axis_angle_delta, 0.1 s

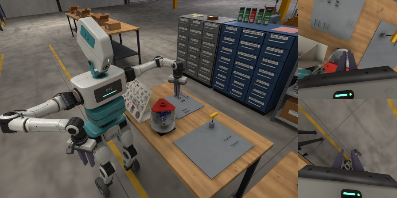R 399 -328 1028, 0 0 -100, -86 -50 0, 30. L 343 462 1035, 0 1 -100, 95 32 1, 9. Base. Camera 1042 -475 1789, -61 56 -56, 70 72 -5

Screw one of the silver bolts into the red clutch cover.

right position: 0.0 0.0 0.0; rotation: 0.99 0.10 0.07 0.1
left position: 2.3 -4.8 2.4; rotation: -0.07 0.01 1.00 9.5; gripper: 0.0
base: 0.0 0.0 0.0
